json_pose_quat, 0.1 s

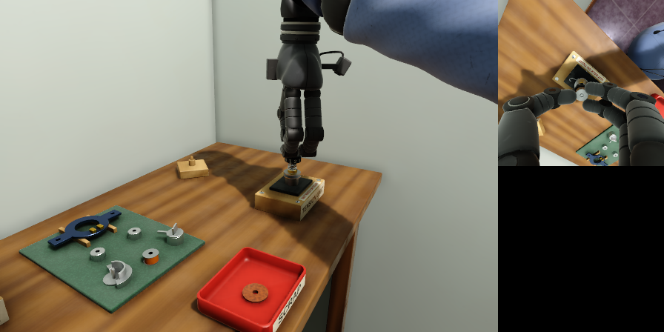R 791 -69 96, 1 0 -100, -97 22 -1, 10, tips 0 -19 158, 15 15 160, -15 14 160. Base. Camera 287 188 289, 88 -31 -37, -33 -94 1
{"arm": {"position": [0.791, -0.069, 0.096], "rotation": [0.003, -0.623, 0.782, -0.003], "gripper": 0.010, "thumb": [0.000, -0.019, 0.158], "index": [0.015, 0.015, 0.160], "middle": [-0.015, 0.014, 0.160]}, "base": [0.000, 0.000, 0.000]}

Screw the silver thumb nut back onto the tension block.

{"arm": {"position": [0.790, -0.070, 0.095], "rotation": [0.006, -0.407, 0.913, -0.003], "gripper": 0.000, "thumb": [0.000, -0.017, 0.157], "index": [0.015, 0.012, 0.159], "middle": [-0.015, 0.012, 0.159]}}
